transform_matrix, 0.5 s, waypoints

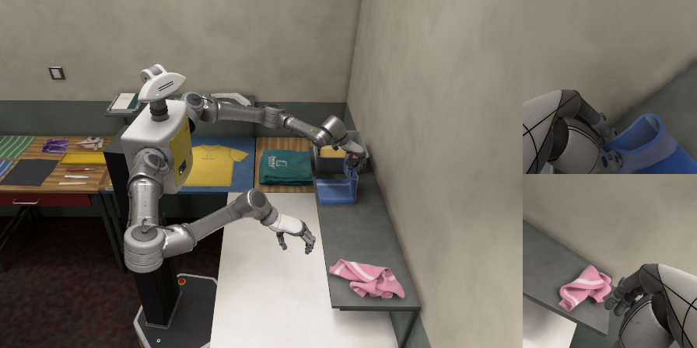R 615 -337 496, 18 0 -98, 98 1 18, 59, tips 12 13 134, 24 88 136, 6 89 135, -11 89 131. L 815 188 445, -1 0 -100, -99 -12 1, 1, tips 17 -44 134, 26 -61 136, 5 -61 136, -11 -53 132. Base. Camera 649 -1256 1485, -13 79 -61, 99 16 0
right matrix: -0.009 0.984 0.177 0.615 1.000 0.010 -0.001 -0.337 -0.002 0.177 -0.984 0.496; gripper: 0.059; thumb: 0.012 0.013 0.134; index: 0.024 0.088 0.136; middle: 0.006 0.089 0.135; ring: -0.011 0.089 0.131
left matrix: 0.124 -0.992 -0.013 0.815 -0.992 -0.124 0.001 0.188 -0.003 0.013 -1.000 0.445; gripper: 0.001; thumb: 0.017 -0.044 0.134; index: 0.026 -0.061 0.136; middle: 0.005 -0.061 0.136; ring: -0.011 -0.053 0.132
base: 0.000 0.000 0.000

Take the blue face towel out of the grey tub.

right matrix: -0.009 0.984 0.179 0.615 1.000 0.010 -0.002 -0.337 -0.004 0.179 -0.984 0.496
left matrix: 0.126 -0.983 0.131 0.792 -0.992 -0.125 0.016 0.184 0.000 -0.132 -0.991 0.431; gripper: 0.000; thumb: 0.021 -0.073 0.119; index: 0.021 -0.041 0.127; middle: 0.005 -0.049 0.131
